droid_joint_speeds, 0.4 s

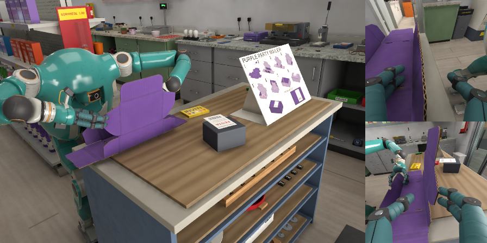R joints 90 74 -40 83 141 -69 30, 590 -149 170, 4 92 -40, 100 -6 -4, 46, tips 0 -33 145, 12 31 147, -12 30 147. L joints 81 88 -60 123 141 -39 12, 414 94 31, -7 -86 -50, -99 14 -10, 85, tips 0 52 145, 12 -51 147, -12 -51 146. Torso joints 321. Base. Camera 1403 -489 513, -69 59 -41, 67 74 -5

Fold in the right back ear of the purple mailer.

[-0.06, 0.05, 0.06, -0.11, 0.05, -0.13, -0.09, 0.63, 0.000, 0.000, 0.000, 0.000, 0.000, 0.000, 0.000, 0.000, 0.000, 0.00, 0.00, 0.00, 0.00, 0.00, 0.00, 0.00, 0.30, 0.000, 0.000, 0.000, 0.000, 0.000, 0.000, 0.000, 0.000, 0.000, 0.000, 0.000, 0.000, 0.000]
